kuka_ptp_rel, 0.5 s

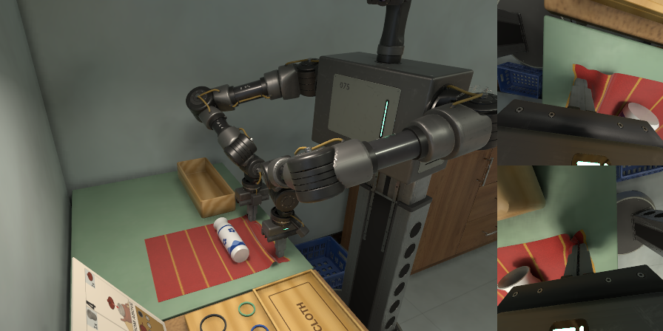R joints 74 39 -120 130 -65 -34 96, 301 -261 13, -1 0 -100, -99 16 1, 2. L joints 79 -15 -119 96 -65 -14 102, 334 -58 13, 0 -1 -100, 99 -15 0, 0. Torso joints 777. Camera 875 578 723, -50 -75 -44, -83 55 1

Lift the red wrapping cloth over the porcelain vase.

R: PTP_REL {A1 0.01, A2 -0.04, A3 -0.02, A4 0.08, A5 -0.05, A6 -0.07, A7 0.13}
R: GRIP(3.1)
L: PTP_REL {A1 -0.57, A2 -0.75, A3 -0.09, A4 2.39, A5 -1.41, A6 -1.11, A7 2.71}
L: GRIP(3.9)
